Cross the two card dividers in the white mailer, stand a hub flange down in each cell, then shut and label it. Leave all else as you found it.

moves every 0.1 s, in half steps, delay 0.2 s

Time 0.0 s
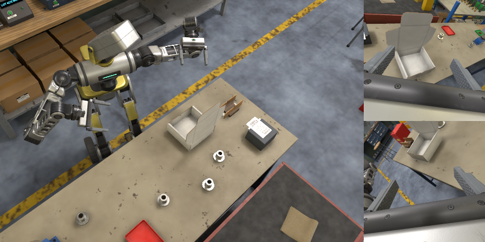C555 R446798463590541517500539408110e354834458 L542771527511539409402489484110e547816602

hold
R500494500 L500494500
R500480500e500482500 L500480500e500480500
R500464500e500464500 L500464500e500464500
R500452500e501454498 L500452500e500452500
R500450500e502452497 L500450500e502450501
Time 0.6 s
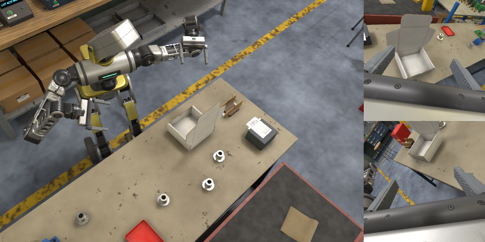C555 R446793463590541517500539408110e355830458 L542767527511539409402489484110e547812602

R500454500e501454498 L500454500e500454500
R500466500e498464503 L500466500e498466499
R500482500e496480507 L500482500e498484499
hold
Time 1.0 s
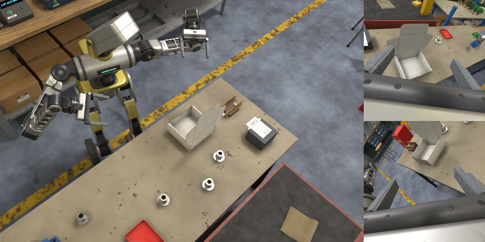C555 R446785463590541517500539408110e355822457 L542758527511539409402489484110e547804603

hold
R500500500
hold
R500500500500500500491 L500500500500500500490
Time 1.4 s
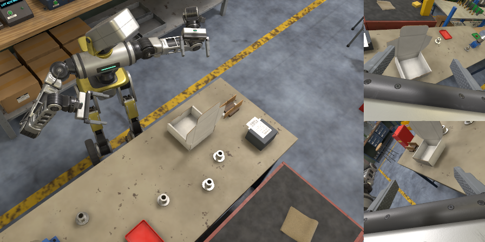C555 R446784463590541517500539408110e354820458 L542757527511539409402489484110e547802602

R506496501509504501500 L508514495505506499500
R514492504521512501481 L517530487511512497476
R521488503529516501500 L525548478514520497500
R525488506531518502490 L529560471516526496485
R523488505531518502500 L527568467518530494500
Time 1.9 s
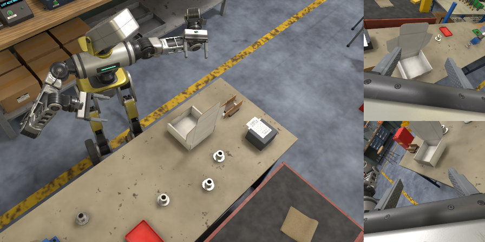C555 R448782463590540516495548412090e356819457 L545761525506544410401491489085e546804602

R519488507529516501490 L520568467518532494487
R520488505529516501500 L512566468516534493500
R522488506531516502489 L508564467513534494487
R523488505531516502500 L503564467510534495500
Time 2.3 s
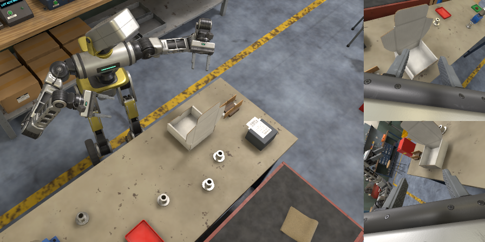C555 R452780464591538514485564425070e358817456 L549773519491554416400495508057e546805602

R520488505531516500490 L499562467510534495487
R520490505529516501500 L494560468509536493500
R519490504529516501489 L489558468508536495497
R521488503531518502500 L486558468506536494500
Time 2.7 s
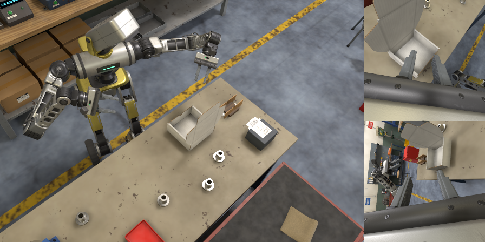C555 R457778466593536511475580446049e362814453 L550789511471562428407498536031e547801602

R521488503531518502492 L485556470506536494500
R522488506531516502500 L482554473505536496500
R520490505529516501500 L480552474503536495500
R519490504529516501500 L478550475501536494500e507432465
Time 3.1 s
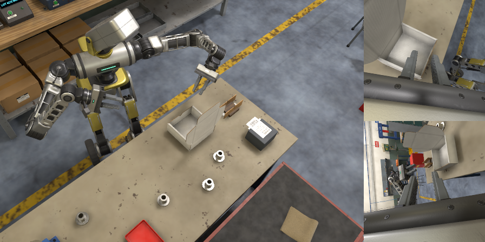C555 R462775467593535507468590469030e366811451 L547801504455567441420498559028e549788600

R519488504529516501500 L476550474500536496500
R521490503531518502500 L475548476502536497500
R523488505532518501500 L477544479502534497500
R522488506531518502500 L479536485499530497500
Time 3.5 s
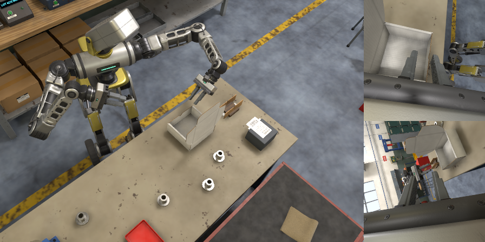C555 R466773468593535504465593493030e371808450 L542812499443569456438499579028e550774590

R520490505529516501500 L483528490499522497500
R520490505529516501500 L491514495500512500500
R521490503532518501500 L497504498500506500500
R520488505529516501500
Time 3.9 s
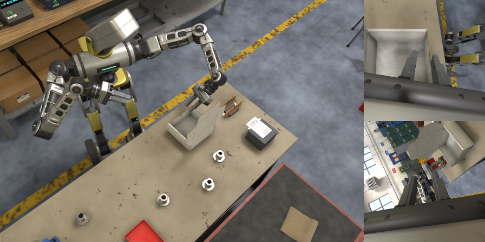C555 R470771469593536500464592516030e376806449 L538819496437571467454500589028e551770582

R516492505524512503500
R510494503515508502500
hold
hold
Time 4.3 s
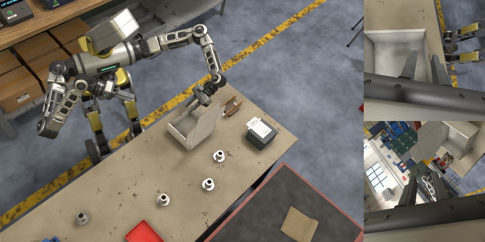C555 R474769469593537498466586539030e382803448 L537819496436571469456500590028e551770581

hold
hold
Le504520505
Le507532509
Le507534509
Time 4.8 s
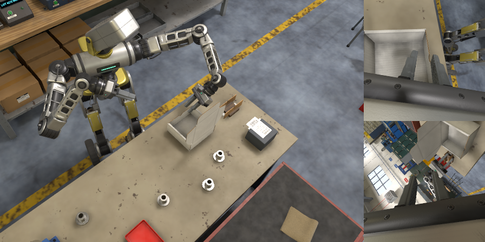C555 R474768470593538497467585542030e382802448 L537819496436571469456500590028e551770581

Le506530506
hold
Le503522502
Le503526502
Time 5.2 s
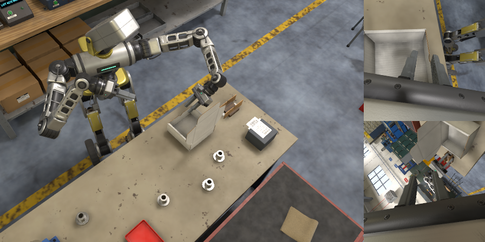C555 R474768470593538497467585541030e382802448 L537819496437571469456500590028e553776582

Le503526502
hold
hold
hold
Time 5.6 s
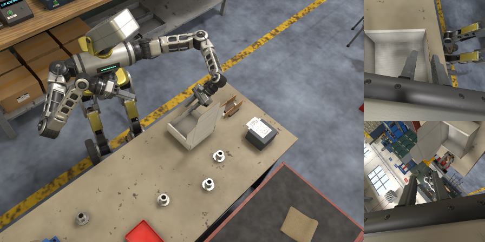C555 R474768470593538497467585541030e382802448 L538819496436571469456500590028e553782583

hold
B500500504
B500500510
B500500517
B500500524
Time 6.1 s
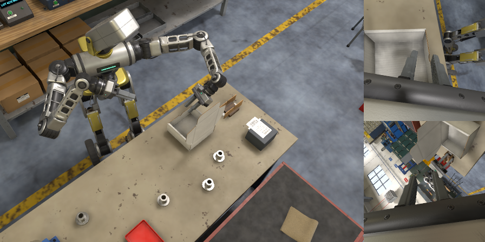C555 R475768470593538498466585541030e384802447 L538819497437571468455500589028e553782584

B500500532
R502500501 L501500503500498500500 B500500538
B500500545
B500500551
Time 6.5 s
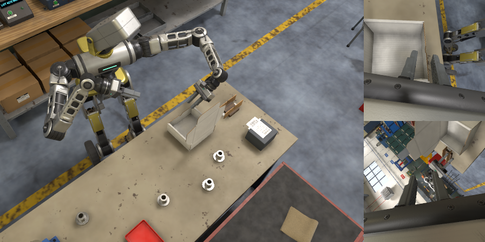C555 R481768473592538504464585539030e390802445 L542819504439571464450500586028e551782592

B500500557
B500500561
B500500566
B500500571
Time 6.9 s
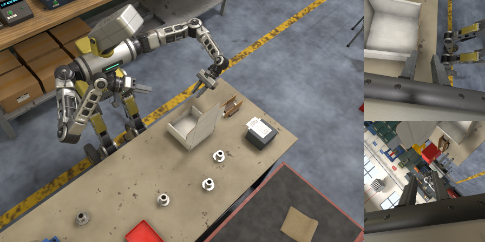C555 R494768484591538519458585532030e413802441 L549819525446571454435500576028e542782616

R502500501 L501500503 B500500575
B500500578
B500500581
B500500584
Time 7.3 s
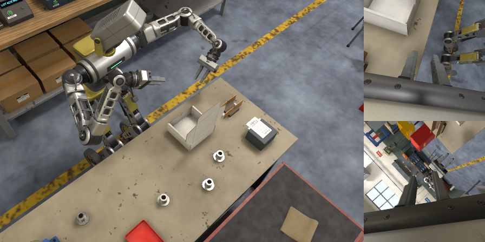C555 R509769501584538538452585523030e439802441 L553819552457571444420500560028e526782640

B500500585
B500500585
B500500586
B500500586
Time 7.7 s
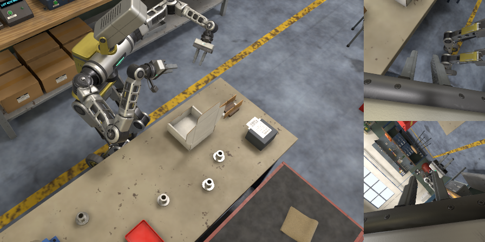C555 R520768523572538558448585510030e467802448 L550819584473571435408500539028e502782663

B500500585
B500500583
B500500580
B500500578
